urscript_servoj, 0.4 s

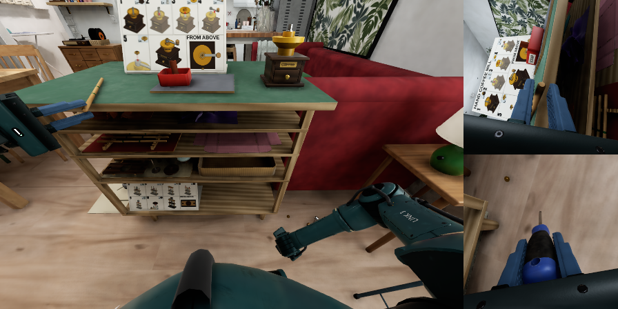R joints 54 38 -126 89 -158 62 -11, 343 -307 259, 30 -36 -88, -92 -36 -16, 32. L joints 22 47 9 111 -77 53 -122, 513 270 854, 67 -75 0, 0 -1 -100, 19. Torso joints 69. Base. Head -10 40. Camera 113 -15 1007, 75 -13 -64, -17 -98 0
servoj([0.9359, 0.6657, -2.1924, 1.5551, -2.7612, 1.0745, -0.1934]) # right
rq_move(180) # right
servoj([0.3876, 0.8233, 0.1623, 1.9365, -1.3524, 0.9270, -2.1297]) # left
rq_move(212) # left
set_torso([0.069])
set_base([0.000, 0.000, 0.0000])
set_head([-0.1736, 0.6998])

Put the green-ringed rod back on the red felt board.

servoj([0.9358, 0.6658, -2.1924, 1.5556, -2.7620, 1.0754, -0.1928]) # right
rq_move(255) # right
servoj([0.5860, 0.7664, 0.0832, 1.6469, -1.0775, 1.2522, -2.3962]) # left
set_base([0.000, 0.000, 0.0002])
